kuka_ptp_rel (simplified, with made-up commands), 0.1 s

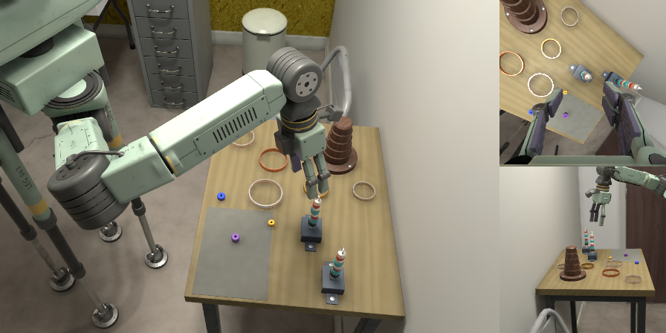R joints 40 114 -72 98 -72 96 3, 719 129 199, 19 5 -98, 86 -49 14, 66. Torso joints 573. Base. Camera 911 -391 875, -34 54 -77, 84 54 1

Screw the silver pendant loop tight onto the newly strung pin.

PTP_REL {A1 1.00, A2 -0.85, A3 2.04, A4 1.94, A5 -1.10, A6 0.25, A7 1.15}
GRIP(80.0)
